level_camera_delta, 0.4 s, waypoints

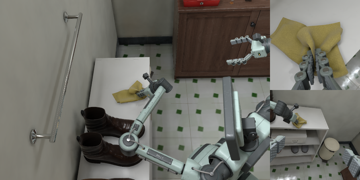R 371 991 921, -82 49 29, 32 -3 95, 116. L -59 1287 917, -52 77 37, 58 0 81, 4. Camera 1562, -6 81 59, 100 7 0

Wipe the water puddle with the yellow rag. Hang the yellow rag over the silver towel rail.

R500500500 L491503470500497500502
